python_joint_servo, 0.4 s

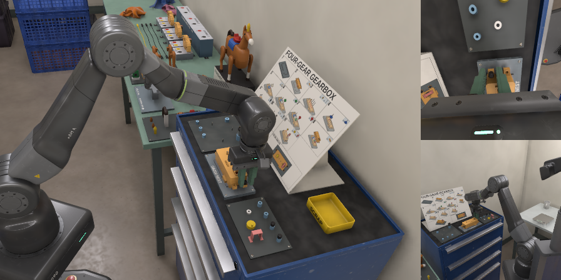R joints -35 46 66 0 68 90, 580 289 45, 0 0 -100, -82 -57 0, 20. Torso joints 498. Base. Camera 658 -455 771, -20 76 -62, 95 29 6
arm.servo_j([-0.617, 0.806, 1.154, 0.001, 1.181, 1.577])
arm.gripper.move(0.020)
torso.move(0.498)
base.move(0.000, 0.000, 0.000)

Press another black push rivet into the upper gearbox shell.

arm.servo_j([-0.611, 0.797, 1.143, 0.000, 1.200, 1.572])
